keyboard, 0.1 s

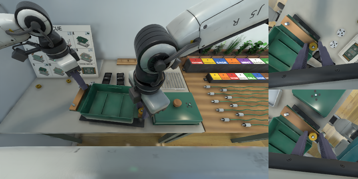R 31 352 146, -1 100 0, 45 0 -89, 36. L -244 353 276, 0 100 0, -71 0 71, 31. Base. Head 0 55. Camera 1294, 0 82 57, 100 0 0

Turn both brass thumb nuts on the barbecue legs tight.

R> z5 L> z9
